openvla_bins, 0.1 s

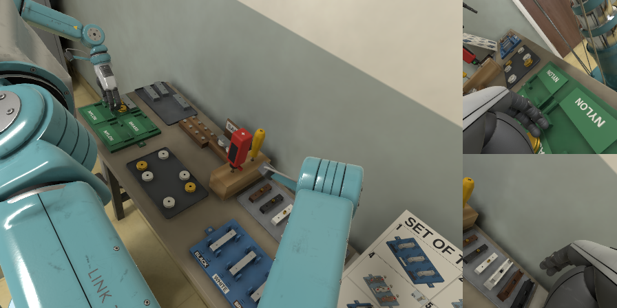R 150 124 542, -17 69 71, 73 -39 56, 96, tips 15 -12 123, 21 106 124, 4 106 125. L -433 -181 1012, -18 69 71, -66 -61 43, 39, tips 15 -19 124, 24 -74 125, 6 -74 125. Base. Camera 706, 17 -69 -71

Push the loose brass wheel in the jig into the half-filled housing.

128 128 128 128 128 128 255 128 128 128 128 128 128 128 128 128 132 127 133 128 128 128 105 128 128 128 128 128 128 128 128 128 128 128 128
